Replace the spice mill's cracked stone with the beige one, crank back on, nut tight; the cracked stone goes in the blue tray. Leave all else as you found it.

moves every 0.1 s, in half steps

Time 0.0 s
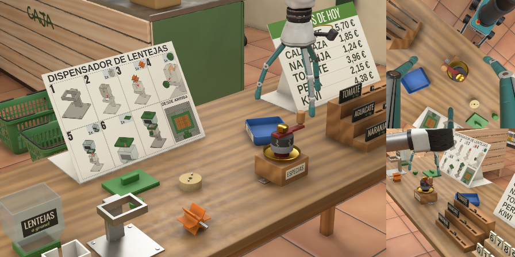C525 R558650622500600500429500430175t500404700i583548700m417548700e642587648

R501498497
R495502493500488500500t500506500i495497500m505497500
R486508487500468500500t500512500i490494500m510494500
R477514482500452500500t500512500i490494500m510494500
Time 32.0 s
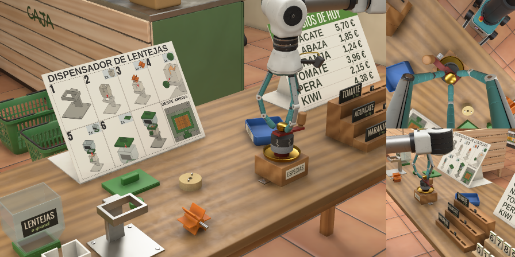C525 R549665616500600500433500425035t500476699i521512699m480512700e632593647

hold
R501496497500502500500
R501496497
Rt500502500i498499500m503498499
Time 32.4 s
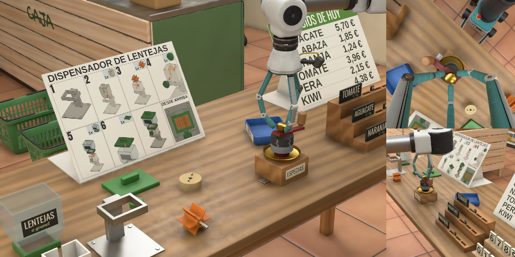C525 R549665616500600500431500427035t500476699i521512699m480512700e632593647

R499498498500496500500t500504500i496498500m505497499
R499498498500494500500t500504500m505497500
R501498497500492500500t500504500i496498500
R500498496500484500500t500502499i497498499m503498499
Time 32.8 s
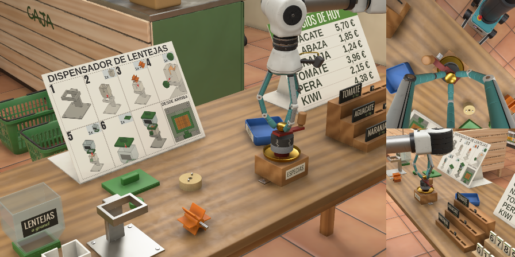C525 R549665616500600500434500425027t500480700i517511700m483510700e632593647

R500498496500446500500t500506498i492495497m508495497
R500498496500402500500t500511496i487491495m515492494
R499498498500370500500t500512496i487491495m516492494
R499498498500360500500t500509498i491493497m512495496
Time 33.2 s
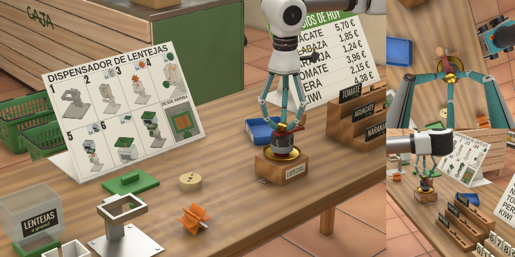C525 R549665616500600499488499401025t500481699i516510699m484509699e632594647

R501496497502358499500i490492496m513494495
R500496496502358499500t500510497i487491495m514492495
R500496496500358500500t500511496i486490494m516491494e503500501
R501498497500358500500t500512496i485489494m517491494
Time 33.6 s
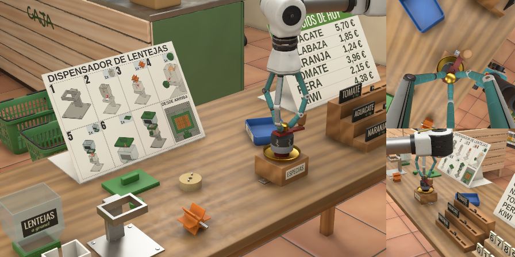C525 R549665616501600500569499428025t500481699i516510699m484509699e631595647

R499496498501356502500t500511497i487491495m515492495
R498496496501356502500t500512496i485490494m517491493
R498496496500358500500t500511497i487490495m515492494
R499496498500358500500t500512496i485489494m517491493
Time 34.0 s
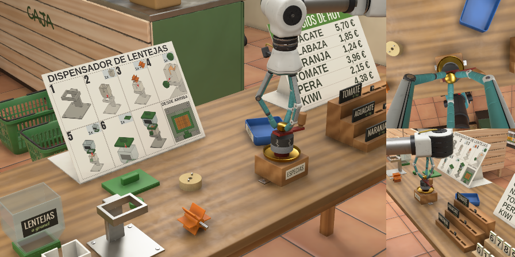C525 R549665616500600500600500508025t500481698i516510699m484510699e632596647

R499496498500358500500m517491494e503502501
R501496497500356500500t500510497i487490495m515492494
R500496496500356500500t500512497i485489495m517491494
R500496496500358500500
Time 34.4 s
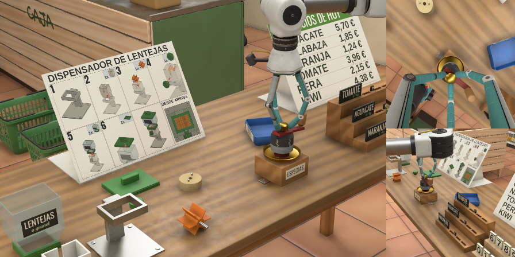C525 R549665616500600500566500575025t500481698i516510699m484510699e631597647

R500498496500358500500i485489494
R500498496500358500500e503504501
R498496496500356500500
R499496498500356500500
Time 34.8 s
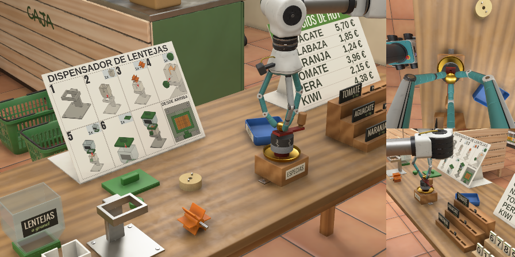C525 R549665616500600500473500596025t500481699i516510699m484510699e631597647

R501496497500358500500
R500496496500358500500e504502500
R500494496500358500500
R500492496500366500500
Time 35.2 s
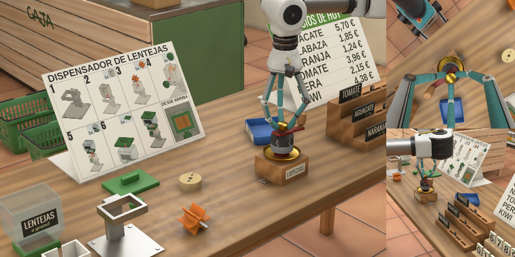C525 R549664616500600500408500540024t500481699i516509699m485510699e631598647

R501494497500406500500
R499496498m515489494
R499496498500486500500
Rt500507498i489493496m510492496
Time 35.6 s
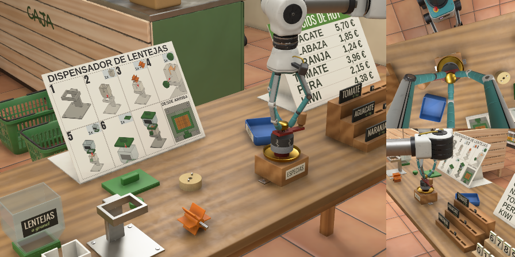C525 R549664616500600500401500510024t500481699i516509699m485510699e631598647

Rm510493496
R501496497t500508498
R501484497i490494496
R499468498500502500500
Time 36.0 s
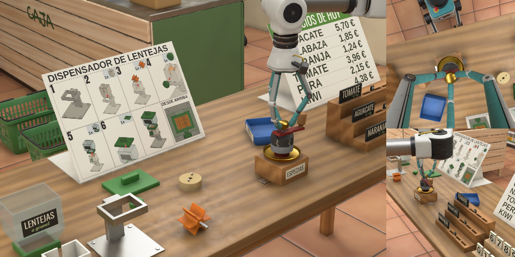C525 R549663616500600500401500510025t500480699i516509699m485509699e632598647

R491450510500510500500
R479444527502518499500
R457454557502530499500t500510497i488493496m511492496
R440476584500536500500t500512497i486492495m513491495
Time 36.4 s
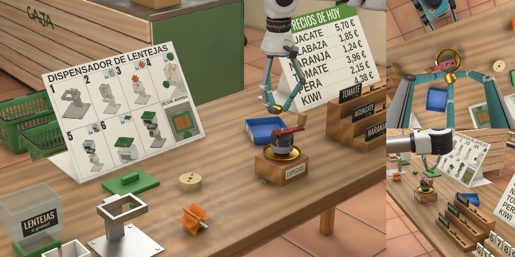C525 R544654623500600500403500523025t500480699i516509699m485509699e629594646

R431512599500542500500t500513496i484491494m515490494
R432546596500542500500
R443580581502542499500i485490494e460532489
R457604562503542501500e473544492
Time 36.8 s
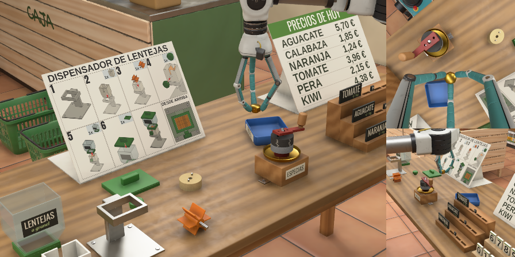C525 R533664639501600499412501547024t500481699i516509699m485509699e622596644

R472622540503542501500e480554493
R482628525503542503500
R491618510503536501500
R496600502503528501500
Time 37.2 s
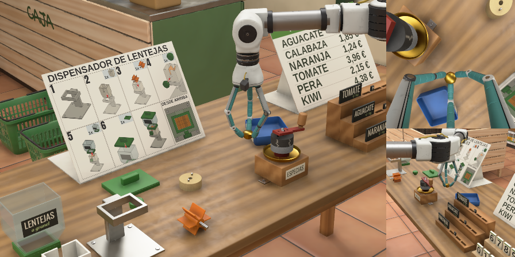C525 R529686644501600499426501567024t500481699i516509699m485509699e618606643

R499574498
R499552498501506502500
R501534497
R501524497
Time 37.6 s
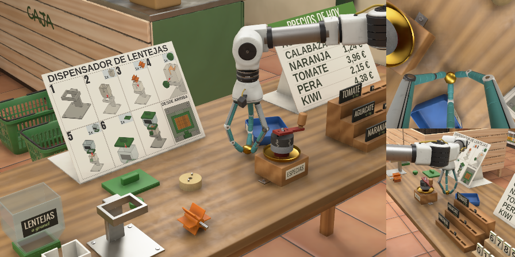C525 R529696644500600500429501571024t500481699i516509699m485509699e618612642

R501514497
hold
hold
Rt500509497i489492496m512492496
Rt500503499i496497499m504497499
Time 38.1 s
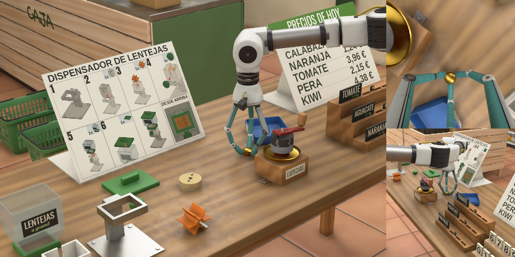C525 R529697644500600500429500571024t500481699i516509699m485509699e618613642

R500496496t500499500i501500500m499500500
R500492496t500499500i501501500m499501500
R501478497t500498500i502501500m499501500
R499458498t500498500i502501500m498501500
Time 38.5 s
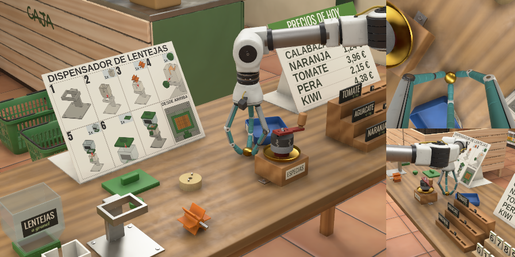C525 R529696644500600500429500571029t500479699i518511699m483510699e618612642

R501436497500504500500t500494500i505503500m495503500
R502422495500508500500i505503500m494503500
R508402492500512500500i504502500m495503500
R515384489500516500500i502501500
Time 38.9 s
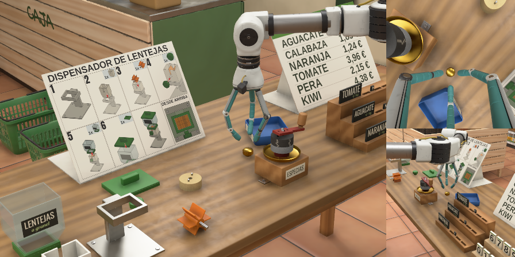C525 R529686644500600500431500573040t500473699i523513699m477513699e619606643

R526374485500516500500t500499500
R539376475500518500500
R559390466499518498500
R576408454499518498500
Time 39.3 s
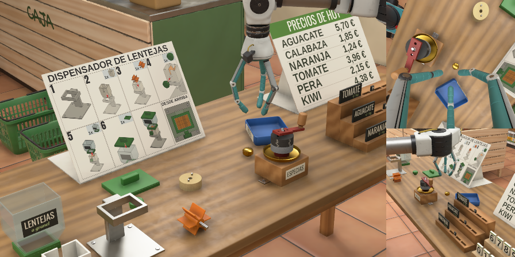C525 R535664641499600500439499579043t500472699i524514699m476514699e625596646

R593436447499516498500
R599462442499516498500
R594482445499514498500e575496513
R582494452499512498500e565498509
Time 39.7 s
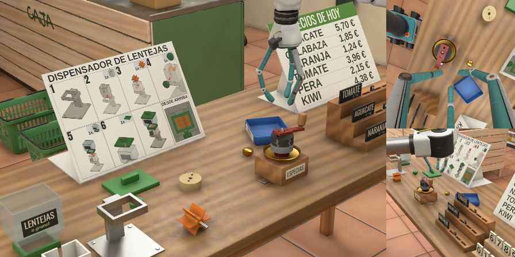C525 R553653631499600500449499586043t500472699i524514699m476514699e640593649

R560498463499510498500e553496506
R541498474e536502504
R522498484499504498500
hold
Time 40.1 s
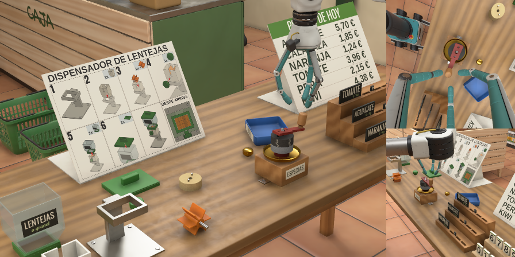C525 R562653626499600501453499588043t500472699i524514699m476514699e647593649

hold
hold
R506516499496500506500t500499500
R515534504491500510500t500503500i495497499m506497499
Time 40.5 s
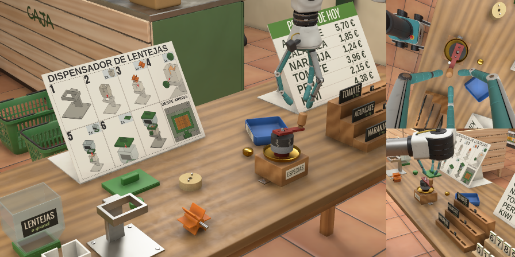C525 R562653626500600500453500588043t500472699i524514699m476514699e647593649

R518548507489500515500t500501500i499499500m501499500
R513546505487500516500t500501500i498499500m502498500
R504540500487500516500t500506499i492495498m508495498
R501530497487500516500t500500501i499500500m501499500
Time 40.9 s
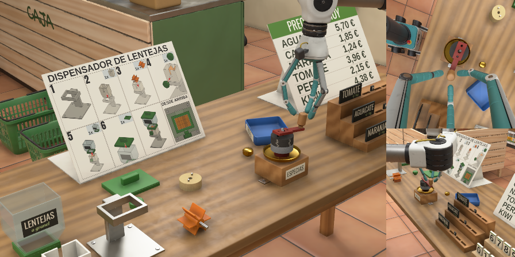C525 R564662627491599493453502588038t500473699i521512699m478512699e658600650

R500518496t500505499i494496498m506496498
Rt500498501i505503502m495503502
R498500496
hold
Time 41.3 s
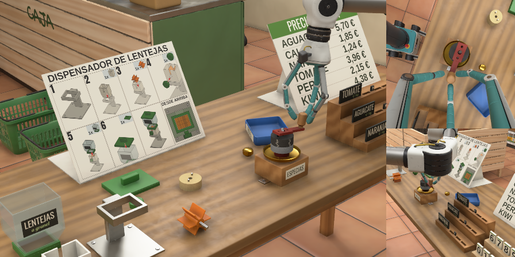C525 R564665627485598489453503588035t500475699i520511699m480511699e661602650

hold
Rt500503500i497499500m503498500
Rt500508500i492496500m508495500
Rt500512500i490494500m510494500
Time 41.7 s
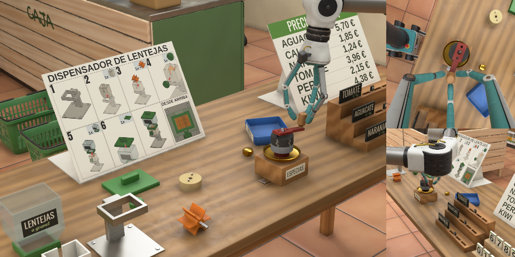C525 R564665627485598489453503588025t500481700i516510700m484509700e661602650

Rt500507498i491494497m510495497
Rt500501500i499499500m502499500
Rt500508497i489494496m510494496
Rt500520493i476486490m523487490
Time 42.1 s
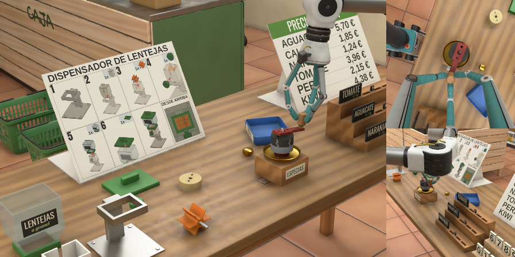C525 R564665627485598489453503588017t500485699i514508699m488507699e661602650

Rt500530488i463479481m536480481
R501494497t500530488i463478480m537479481
R500482496505500496500t500528488m536479480
R498466496509500490500i463476479
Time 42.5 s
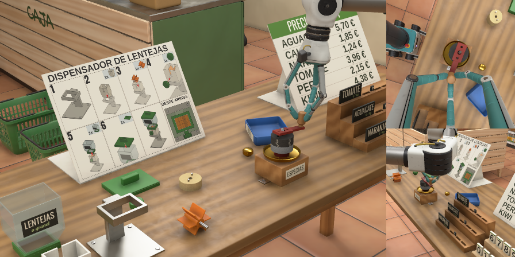C525 R564664626486599490453503588015t500487698i513508699m489506699e661602650

R498454494511500485500
R498450496513502484500m536480481
R505446502512514482500t500523491i467480483m531483485
R515448509511530485500t500519493i473483487m525486488
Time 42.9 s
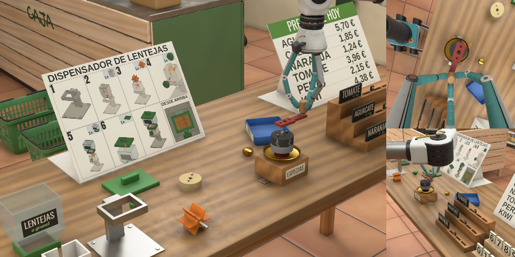C525 R565655627497600497458501591015t500487698i513508699m489507699e653596650

R539472531506552489500t500520493i471482486m527484487e521476498
R562508549504572494500t500523491i467480483m531482485
R564558553501584497500t500526489i464478480m534481482
R550598540500590500500t500528489i462477479m536480481
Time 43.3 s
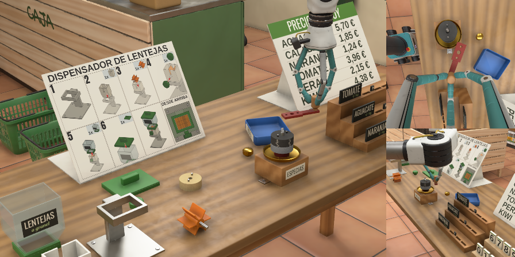C525 R573657635500600500494500600015t500487698i513508699m489506699e660595649

R527622523500590500500
R515624511500586500500
R507612501502566499500
R504594498502544499500e508534499
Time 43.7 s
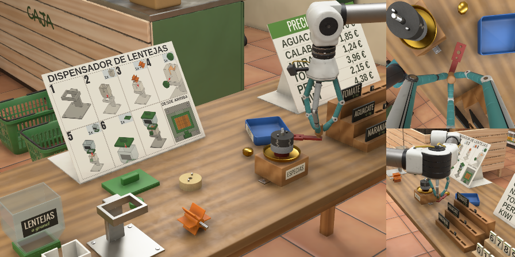C525 R577679638500600499544500590015t500487698i513508699m489507699e665604649

R500570496e502522499
R499548498501508502500
R498532496
R499522498
